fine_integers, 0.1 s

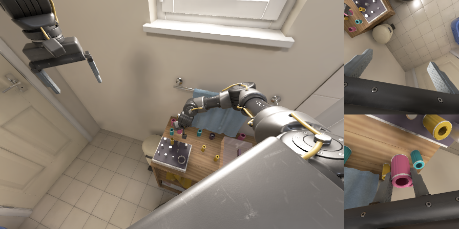R 539 -326 130, 34 -7 -94, 21 98 0, 35. L 556 64 626, 0 0 -100, 0 100 0, 110. Base. Camera 119 -37 866, 58 -31 -76, -47 -88 0
53915,-32609,12982,2962,27740,-502,3462,55644,6439,62570,3,-31408,-11,11000,0,0,0

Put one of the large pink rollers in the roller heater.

53603,-27186,16006,1203,27914,-163,0,55645,6439,62545,-1,-31406,-4,11000,-7,0,0
